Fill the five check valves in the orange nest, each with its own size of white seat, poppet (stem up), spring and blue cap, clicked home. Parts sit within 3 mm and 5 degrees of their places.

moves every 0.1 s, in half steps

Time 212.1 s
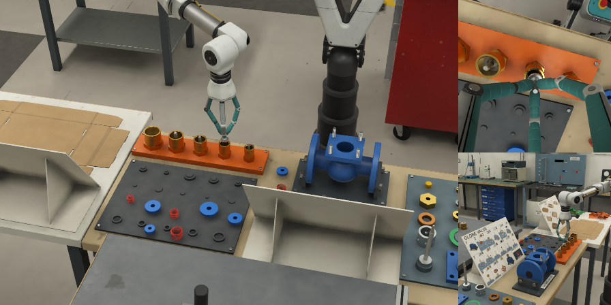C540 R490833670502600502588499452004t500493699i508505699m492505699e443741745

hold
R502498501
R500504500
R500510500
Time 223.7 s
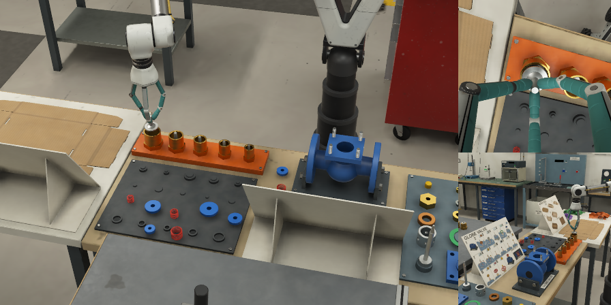C540 R432830684502600502588499452007t500490698i509505698m492505699e446739773

hold
hold
hold
R502502501497500498500
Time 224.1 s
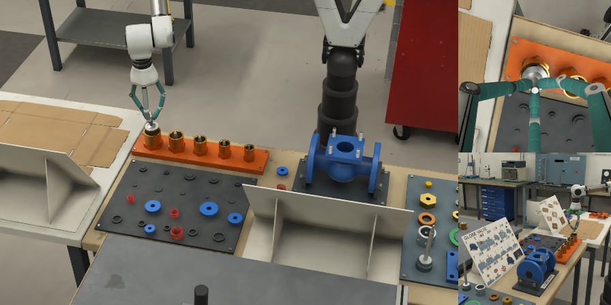C540 R432830684502600502588499452007t500490698i509505698m492505699e446739772

R500508500495500496500
R502520501495500496500
R502528501
R503536502
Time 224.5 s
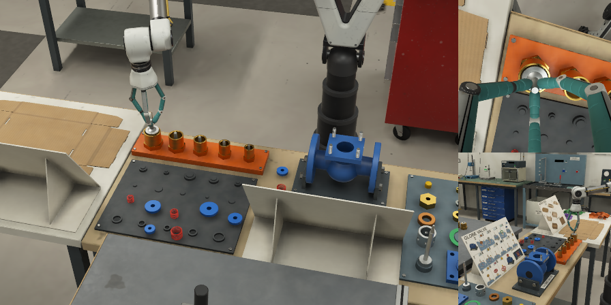C540 R432834684504600500588496452007t500490698i509505698m492505699e446739773

R502540501
R502534501
R503526502
R504512501
